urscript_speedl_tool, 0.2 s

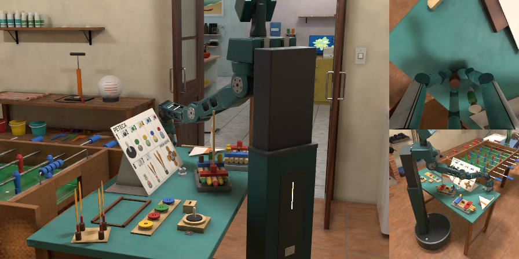R -146 651 2259, 0 100 0, 12 0 -99, 15, tips 0 -15 152, 15 9 152, -14 8 152. Base. Camera 668, 0 23 97, 100 1 0

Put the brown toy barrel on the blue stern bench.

speedl(in_tool([0.000, 0.000, -0.022, 0.00, 0.00, 0.00]), a=5)
rq_move(254)
set_thumb([0.000, 0.000, 0.000])
set_index([0.000, 0.000, 0.000])
set_middle([0.000, 0.000, 0.000])
set_base([0.000, 0.000, 0.00])
